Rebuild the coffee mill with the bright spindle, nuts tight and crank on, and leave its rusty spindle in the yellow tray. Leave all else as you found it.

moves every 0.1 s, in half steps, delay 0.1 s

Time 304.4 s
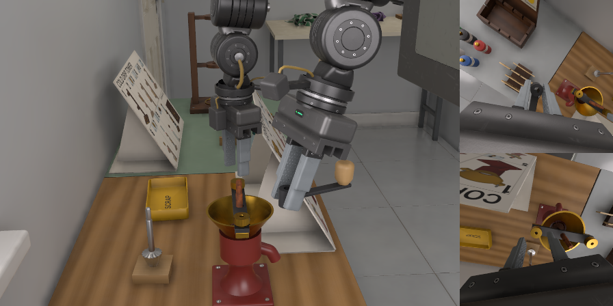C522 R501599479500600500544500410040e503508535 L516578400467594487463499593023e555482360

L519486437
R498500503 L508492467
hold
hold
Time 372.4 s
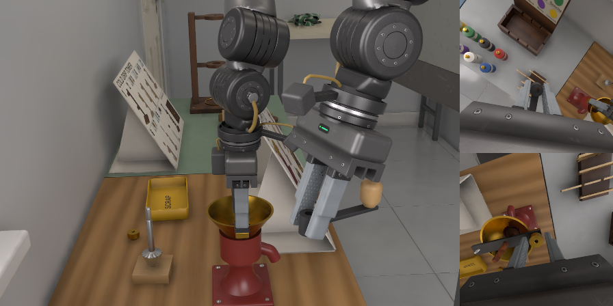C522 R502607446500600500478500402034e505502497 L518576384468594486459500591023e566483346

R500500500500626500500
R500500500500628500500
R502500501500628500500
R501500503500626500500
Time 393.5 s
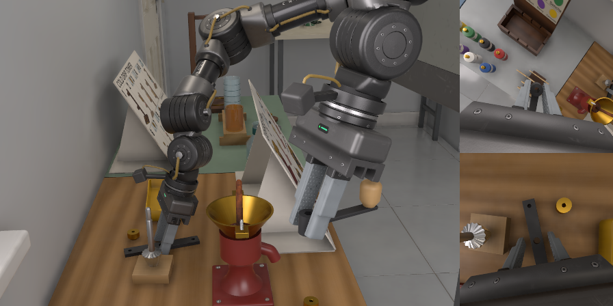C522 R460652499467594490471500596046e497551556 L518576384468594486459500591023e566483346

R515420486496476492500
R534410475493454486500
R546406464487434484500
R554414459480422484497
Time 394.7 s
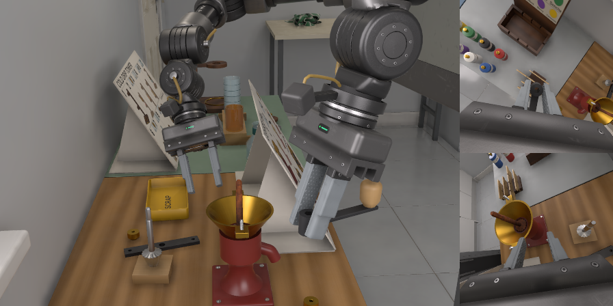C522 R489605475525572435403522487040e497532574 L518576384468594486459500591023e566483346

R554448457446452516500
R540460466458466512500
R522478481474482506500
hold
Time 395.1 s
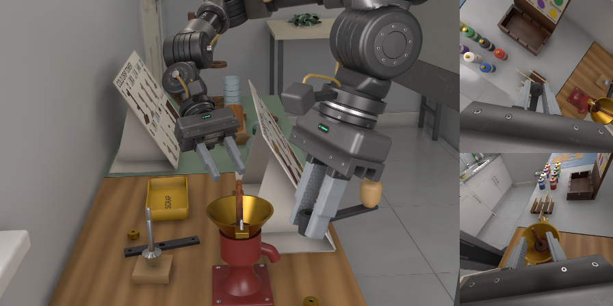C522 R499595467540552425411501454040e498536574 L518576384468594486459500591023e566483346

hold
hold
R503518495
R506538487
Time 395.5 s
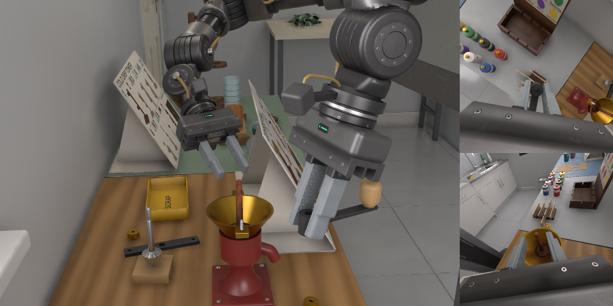C522 R499595467541550424412500453040e498537574 L518576384468594486459500591023e566483346

R508548484500498500500
R508542481
R510530482
R508518484
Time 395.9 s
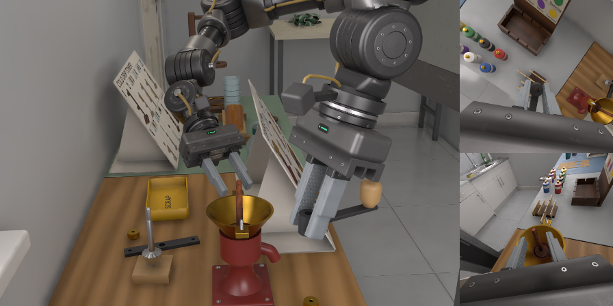C522 R501604463542550424412500452040e497542570 L518576384468594486459500591023e566483346

R507510490
R503506495500502500460
R501502498
R500500500500500500500
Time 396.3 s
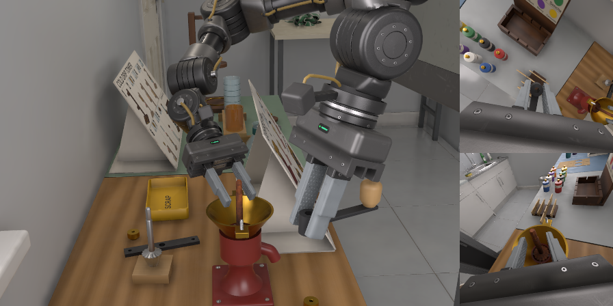C522 R502606461541550424412500453031e497544569 L518576384468594486459500591023e566483346

hold
hold
hold
R500498500
R500484500
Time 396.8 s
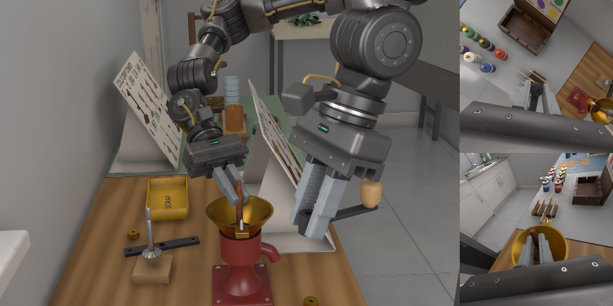C522 R502606461541550424412500452011e497544568 L518576384468594486459500591023e566483346

R500468500
R500448500
R500436500
R500416500
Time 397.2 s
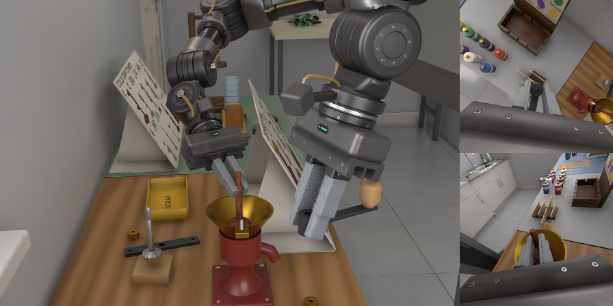C522 R502599461541550424412500453011e497539570 L518576384468594486459500591023e566483346

R498404503502500501500
R478412526519502503500e493410510
R456440555540502508500
R436488584561504513500
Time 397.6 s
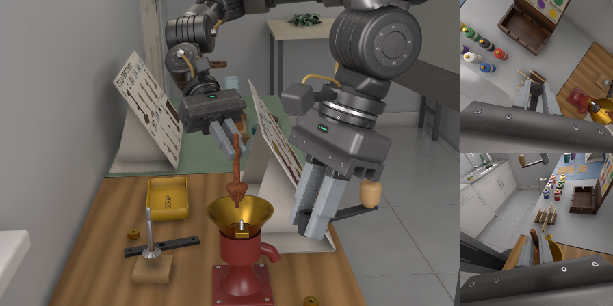C522 R499582465540558428412503454011e496522572 L518576384468594486459500591023e566483346

R426536607572508515500
R428568618574510516500
R435584618568510517500
R442594618564510519500
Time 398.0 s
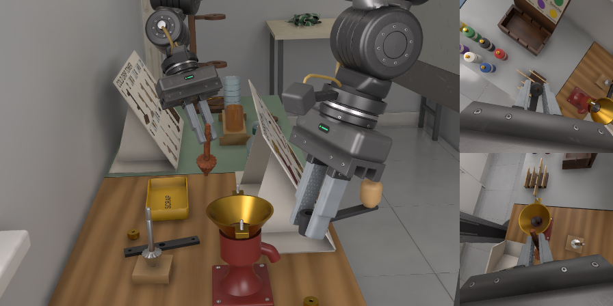C522 R485589486529588462408514463011e495507564 L518576384468594486459500591023e566483346

R446596616561510520500
R447594614560510519500
R446594616560510521500
R445592613559510523500e488552439
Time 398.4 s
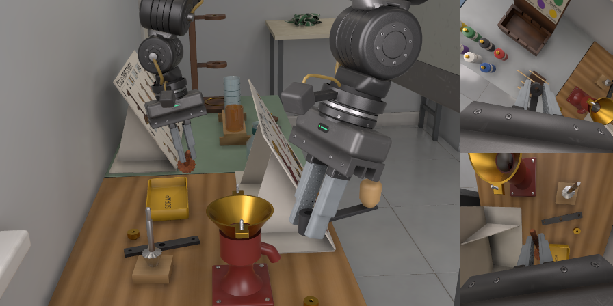C522 R474609509516599500404516476011e493510552 L518576384468594486459500591023e566483346

R448590612558510525500
R448588612556510524500
R451580605554508524500
R463560584543506522500
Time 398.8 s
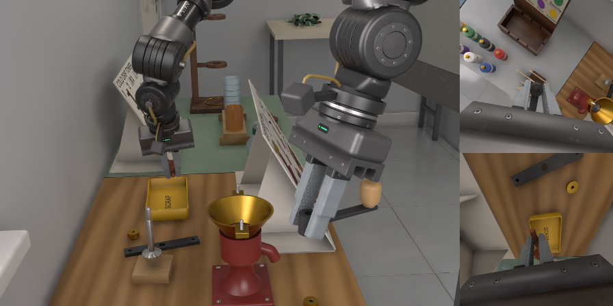C522 R463627532502593538401507488011e491525539 L518576384468594486459500591023e566483346

R475542558530504516500
R488522533518502510500
R497508512
R499500502
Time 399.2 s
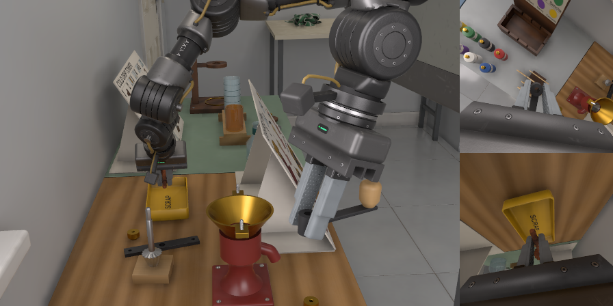C522 R458634542495584554400500491011e492533534 L518576384468594486459500591023e566483346

hold
hold
R500524500
R500546500
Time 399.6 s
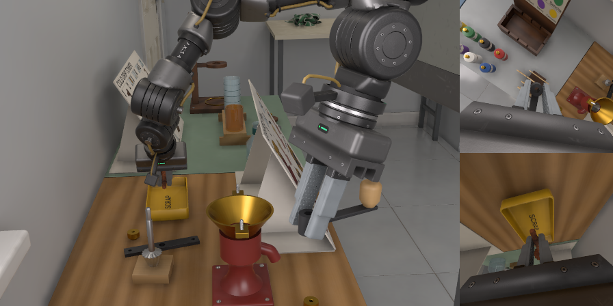C522 R458636542495584554400500491011e493534533 L518576384468594486459500591023e566483346

R502562501e512568486
R500558500e516568491
R502546501e513558492
R500528500500500500519
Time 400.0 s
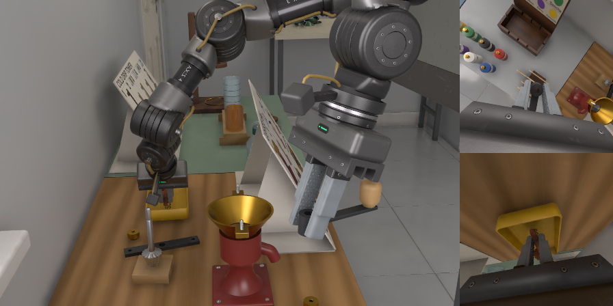C522 R458648542495584554400500491011e495547531 L518576384468594486459500591023e566483346

R503514499
hold
hold
R499500502
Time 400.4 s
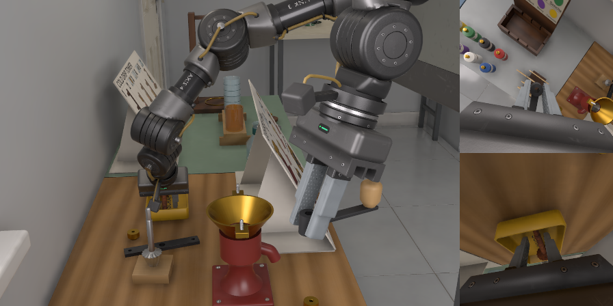C522 R459650542495584554400500491030e496549530 L518576384468594486459500591023e566483346

hold
hold
hold
hold
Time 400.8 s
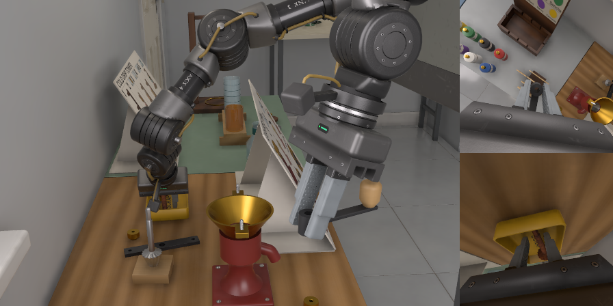C522 R458650542495584554400500491030e496549530 L518576384468594486459500591023e566483346

hold
hold
R500480500
R500460500500500500505
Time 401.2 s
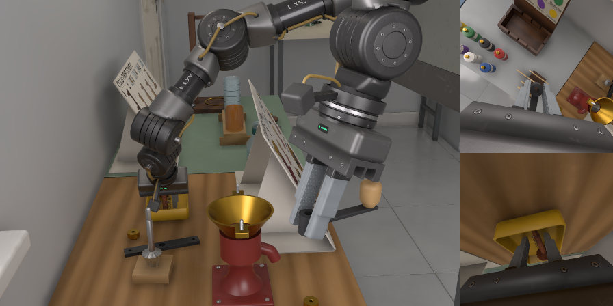C522 R458648542496584554400500491030e496548531 L518576384468594486459500591023e566483346

R501446498
R503440492498502503510
R503434463485516514500
R504430430472530527500
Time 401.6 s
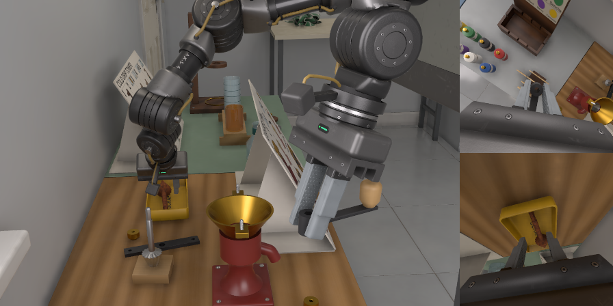C522 R459636539494586551400496495040e493536537 L518576384468594486459500591023e566483346

R505436400462544535500
R506444384454552536500
R505450375450556534500e499458523
R503452371447558532500e498464513
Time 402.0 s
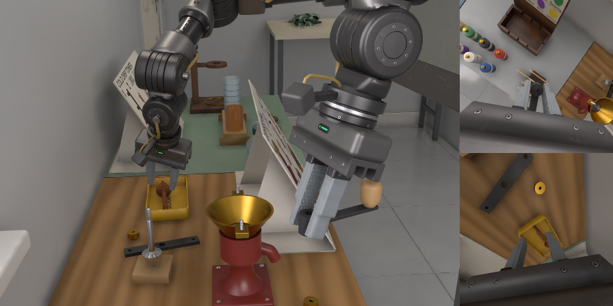C522 R459624516484595527409475534040e491526544 L518576384468594486459500591023e566483346

R501454370446558526500e499478509
R500456372444558522500
R500458375443554517500
R499460384446550512500
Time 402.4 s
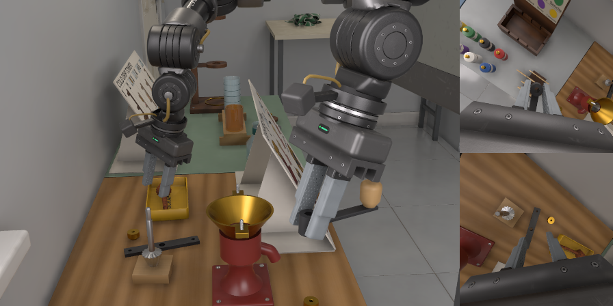C522 R459615490473596498435483574040e491523545 L518576384468594486459500591023e566484346

R498468410457540507500
R500480440471526504500e501520503
R501490467484514502500
hold
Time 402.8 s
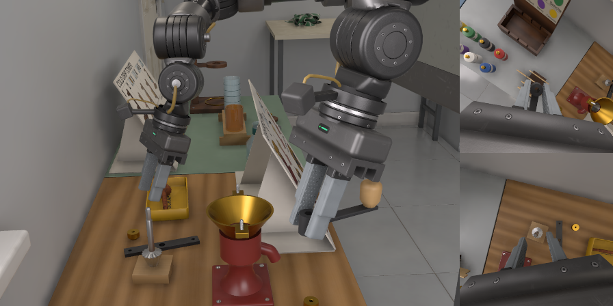C522 R459610476467593483453499588040e491526545 L518576384468594486459500591023e566483346

hold
hold
R499520502
R497542501
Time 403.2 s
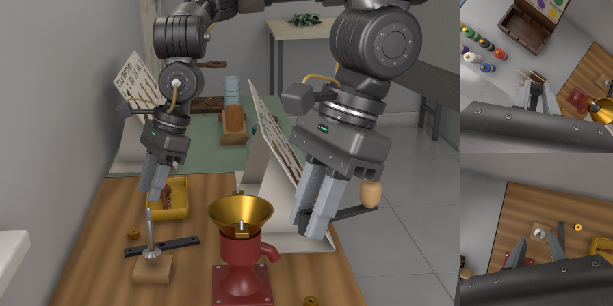C522 R459611476467593483454500589040e491527545 L518576384468594486459500591023e566483346

R497558501
R494560501
R496552502
R497540501
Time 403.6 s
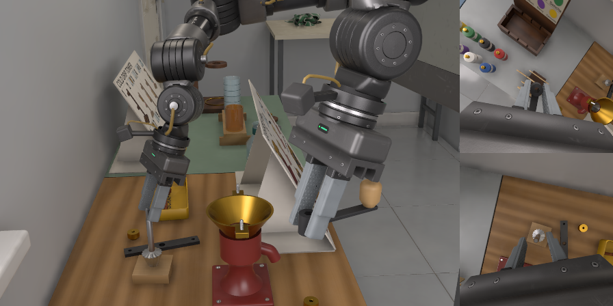C522 R458623476467593483453500589040e492535543 L518576384468594486459500591023e566483346

R498528499
R499522497
R498514499
R500510500497500501460
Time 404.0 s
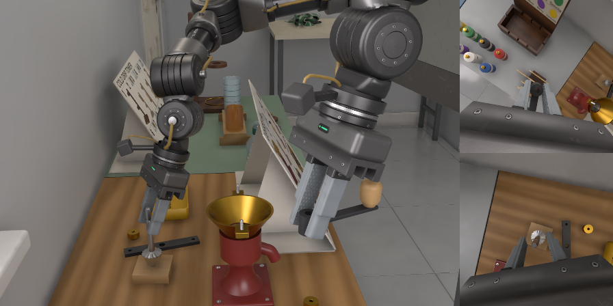C522 R458628476467593483453500589040e493538542 L518576384468594486459500591023e566483346

hold
R500502500500500500500
hold
hold
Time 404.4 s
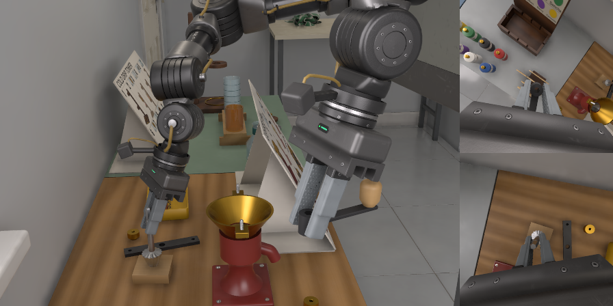C522 R458628476467593483453500589011e493539543 L518576384468594486459500591023e566483346

R500498500
R500496500
R500486500
R500472500
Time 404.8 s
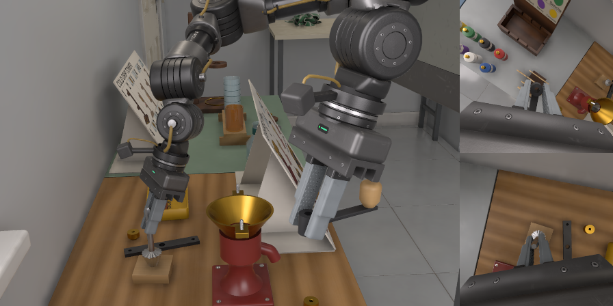C522 R457628476467593483453500589011e493538543 L518576384468594486459500591023e566483346

R502462501
R503454499
R508432496500498500500
R518412491500496500500
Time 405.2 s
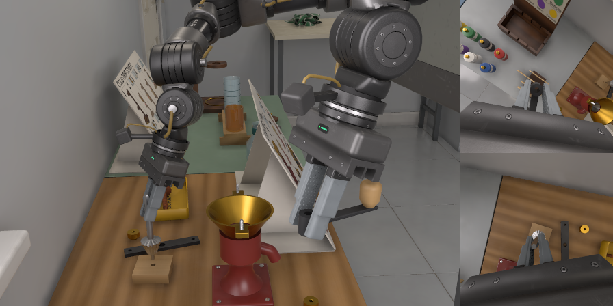C522 R458618475467593482453500588011e492533544 L518576384468594486459500591023e566483346

R536396483500492500500
R554392474500490500500e497426491 Le500500500
R567390468500486500500e501412484
R577396465501484498500e507400476
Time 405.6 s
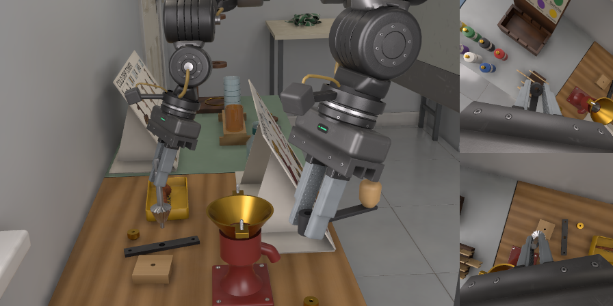C522 R468596470468593480447500585011e491518543 L518576384468594486459500591023e566483346

R593414466501480498500e513398470
R608436469501476498500e515416471
R618472476500474500500e511452469
R617504480500474500500
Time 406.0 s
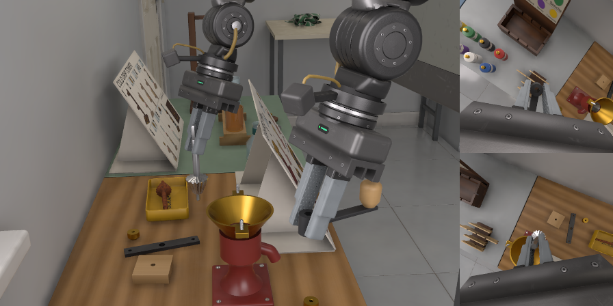C522 R488583464472593476435500576011e494501537 L518576384468594486459500591023e566483346

R587540486500480500500
R549560492501488498500
R519566496
R507554500500498500500
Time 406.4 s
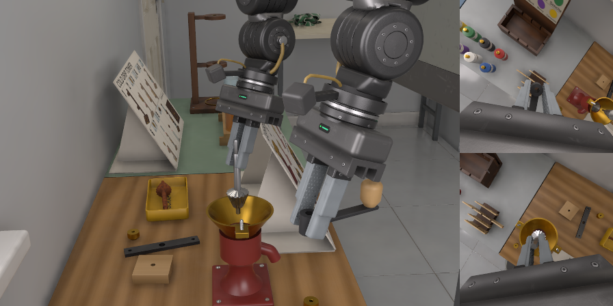C522 R500594462475593473427500569011e493508531 L518576384468594486459500591023e566483346

R502530501
hold
hold
hold
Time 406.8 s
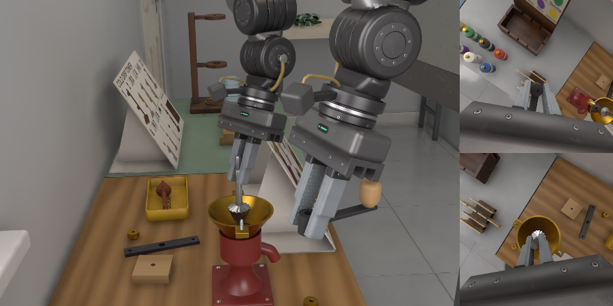C522 R501598462474593473427500569011e493512531 L518576384468594486459500591023e566483346

hold
R502516501
R503532499
R503536499
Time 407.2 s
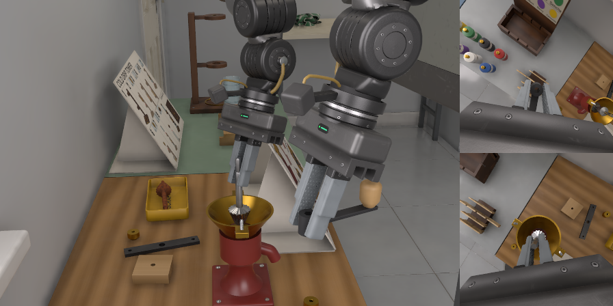C522 R501601462474593473427500569011e492515531 L518576384468594486459500591023e566483346

R502528501
R502524501
R502522501
R500518500
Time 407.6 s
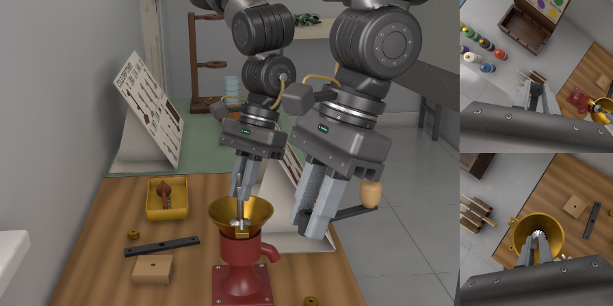C522 R501607462474593473427500569011e492520530 L518576384468594486459500591023e566483346

R502516501
R502510501
hold
hold
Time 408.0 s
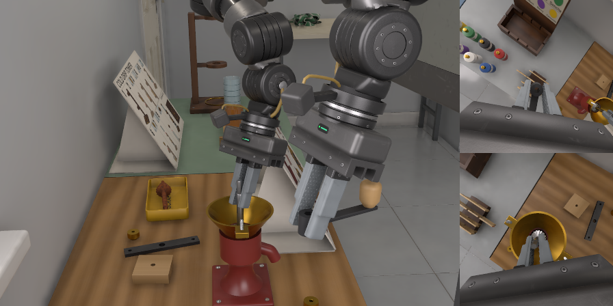C522 R501609462474593473427500569011e492522531 L518576384468594486459500591023e566483346

R500500500500500500525
hold
hold
hold
hold
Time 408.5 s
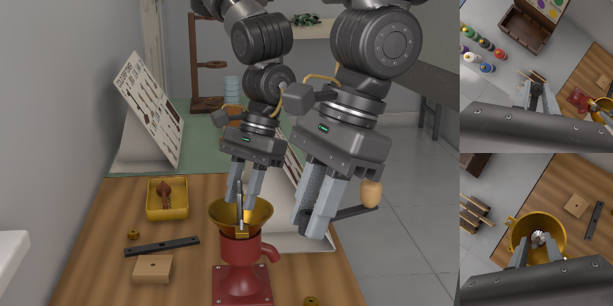C522 R501609462474593473427500569036e492522531 L518576384468594486459500591023e566483346

R502500501
R502496501
R500474500
R499448502500500500509
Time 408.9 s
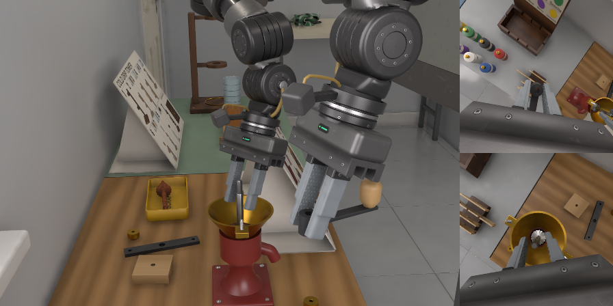C522 R501607462474593473427500569036e492520531 L518576384468594486459500591023e566483346

R494424508500502500500e503428514
R487414523501506498500
R461434554502518497500
R436476584502526497500
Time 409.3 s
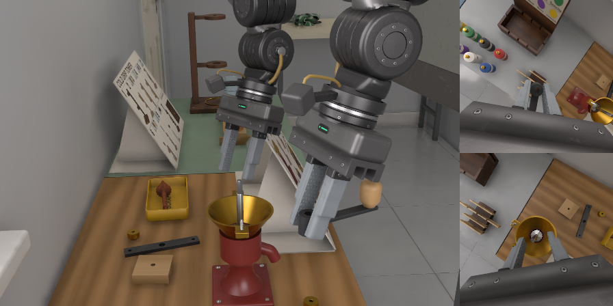C522 R497592467473593475431500573045e493507537 L519576383468594486459500591023e566483346

R421532589501530496500
R420576579501530496500
R424602562501526498500
R430608549502524501500
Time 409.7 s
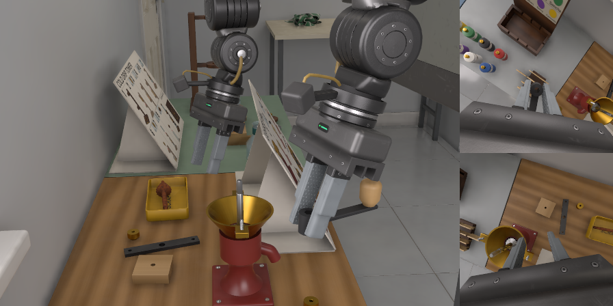C522 R481604483472594481447501585045e492517552 L518576384468594486459500591023e566483346

R433614546502524501500e501578527
R433614549502524501500e504574522
R433610549500522500500e507568514
R437604547499522502500e509566508
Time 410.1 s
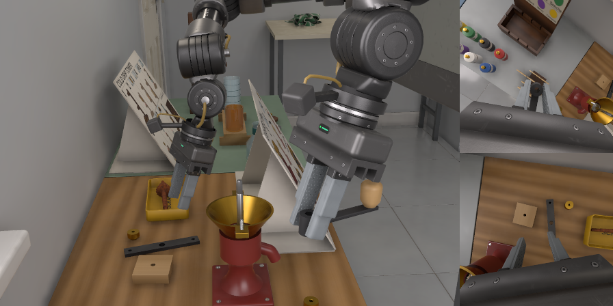C522 R468627493470594487462500593045e493532556 L518576384468594486459500591023e566483346

R449582536499518502500e508552506
R465558523501512503500e507542500
R482526509
hold
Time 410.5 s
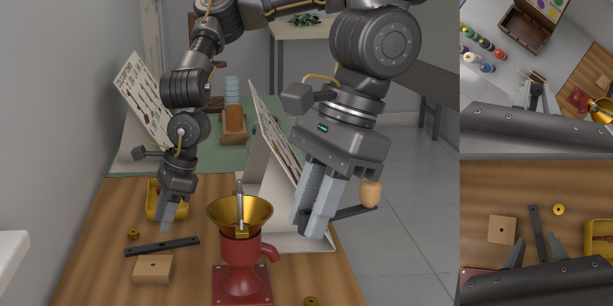C522 R460640499468594491471500596045e494541556 L518576384468594486459500591023e566483346

hold
hold
R500518500
R500536500
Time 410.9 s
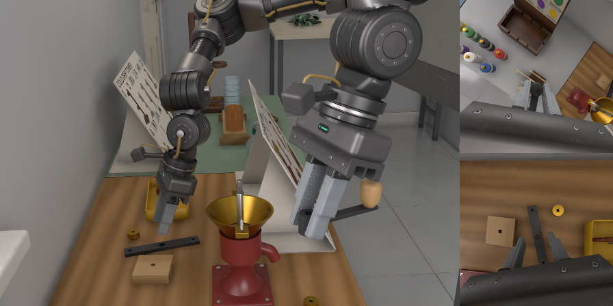C522 R460641499467594490471500596045e494542556 L518576384468594486459500591023e566483346

R500546500
R498540499
R503532499
R500520500
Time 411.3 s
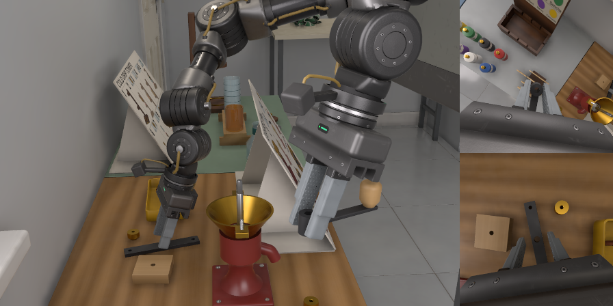C522 R460650499467594490471500596045e495547554 L518576384468594486459500591023e566483346

R500512500
R500506500500502500460
R500502500500502500460
R500500500500500500460
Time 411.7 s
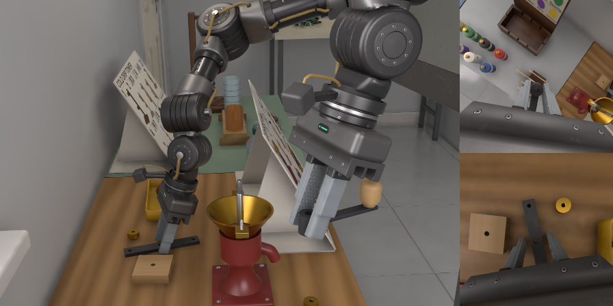C522 R460652499467594491472500596028e496549554 L518576384468594486459500591023e566483346

R500500500500500500472
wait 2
R500496500
R500480500
R501458498500498500500
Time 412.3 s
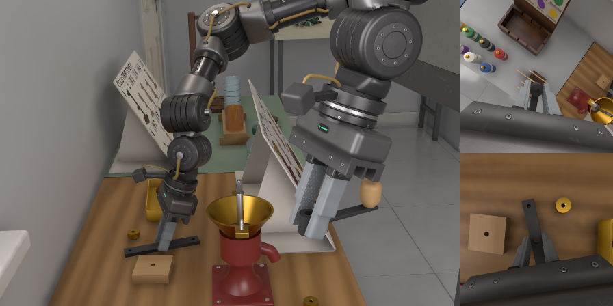C522 R460651499468594491472499596024e496548554 L518576384468594486459500591023e566483346

R506430494500494500500
R514410490503486499500
R524394475507470500500e485418497
R536386461513456499500
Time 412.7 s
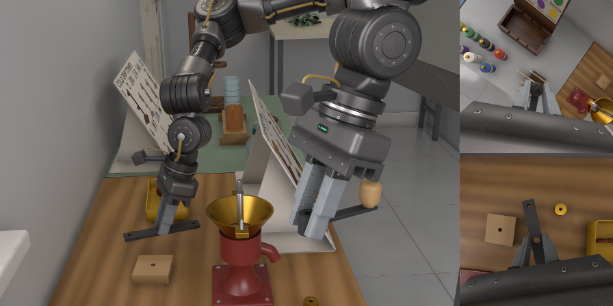C522 R461636497468594489465499594024e493536556 L518576384468594486459500591023e566483346

R546384454516448498500
R549386453514444500500
R549386453514444500500
R551386450514442500500
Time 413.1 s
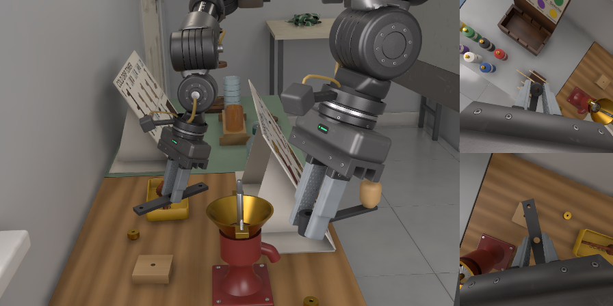C522 R470613488472595487433490574024e492518551 L518576383468594486459500591023e566483346

R561400445514438500500
R571414437513434502500
R584438429513434502500e512438429
R595460424513436502500
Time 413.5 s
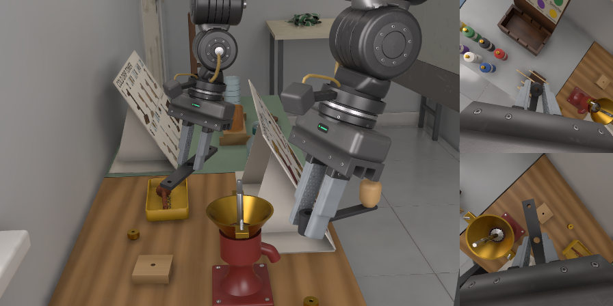C522 R483594477477596485409484537024e493503540 L518576384468594486459500591023e566483346

R594482428511440502500
R580496438506450502500
R550514461504468501500
R522526486503486499500
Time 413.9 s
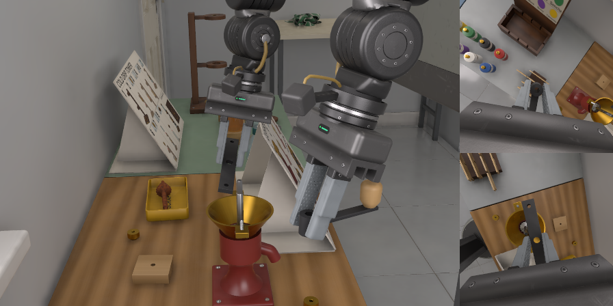C522 R500591462482597484402481498024e495500526 L518576383468594486459500591023e566483346

R506522499500496500500
R500508500
hold
hold
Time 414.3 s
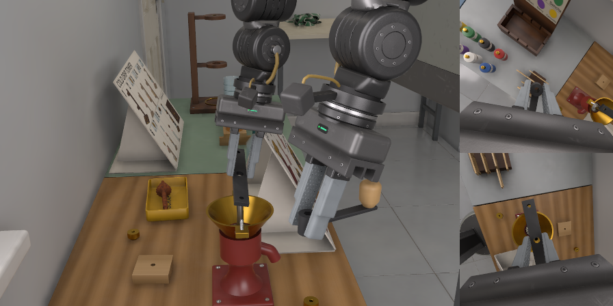C522 R501595462482597484402481495024e495503525 L518576384468594486459500591023e566483346

hold
hold
R502508501
R502516501500502500500
